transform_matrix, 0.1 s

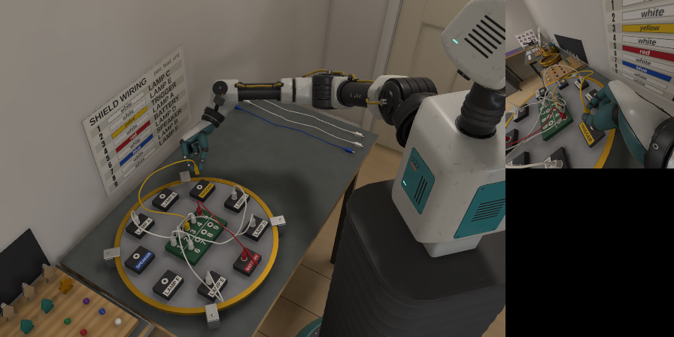R 453 -457 141, 6 77 -63, 100 -10 -2, 0, tips 16 38 124, 16 58 125, 6 45 62, -10 43 56, -22 42 51. Base. Camera 525 516 1142, -17 -67 -72, -97 24 0
matrix: 0.074 0.995 0.064 0.453 0.628 -0.096 0.772 -0.457 0.775 -0.017 -0.632 0.141; gripper: 0.000; thumb: 0.016 0.038 0.124; index: 0.016 0.058 0.125; middle: 0.006 0.045 0.062; ring: -0.010 0.043 0.056; little: -0.022 0.042 0.051
base: 0.000 0.000 0.000

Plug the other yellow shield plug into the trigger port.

matrix: 0.067 0.996 0.058 0.453 0.621 -0.087 0.779 -0.455 0.781 -0.016 -0.624 0.112; thumb: 0.017 0.062 0.114; index: 0.020 0.035 0.115; middle: 0.006 0.045 0.063
